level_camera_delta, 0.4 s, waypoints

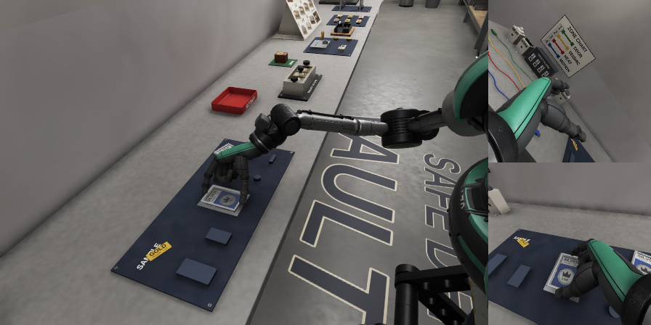R -72 499 558, -24 79 -57, -92 0 39, 57, tips 15 -2 125, 15 95 125, 6 44 67, -10 42 59, -22 41 54. L -87 237 3, -37 1 93, 93 -3 37, 96, tips 15 12 123, 21 -106 124, 4 -106 125, -13 -107 122, -28 -104 102. Base. Camera 523, -3 59 80, 100 5 0

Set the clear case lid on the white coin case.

R500504500500499500499t500499500i500501500m500500500r500500500l500500500 L500500500 B501500500
